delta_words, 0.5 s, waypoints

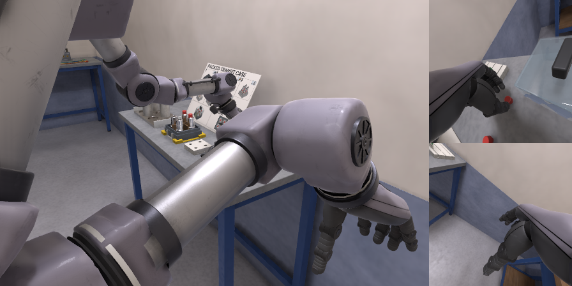R 183 305 331, 0 100 0, 85 0 53, 96, tips 15 -12 123, 26 105 124, 5 106 125, -16 106 122, -40 102 103. L 99 440 994, 0 100 -1, -98 0 21, 30, tips 15 -24 124, 22 -69 126, 5 -69 125, -11 -40 66, -27 -38 59. Base. Camera 501, -1 40 92, 100 1 0

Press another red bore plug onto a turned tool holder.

R right 0 tipaway 0 L down 2 away 1 tipaway 1t500500500i500500500m500500500r500500500l500500500 B500500500
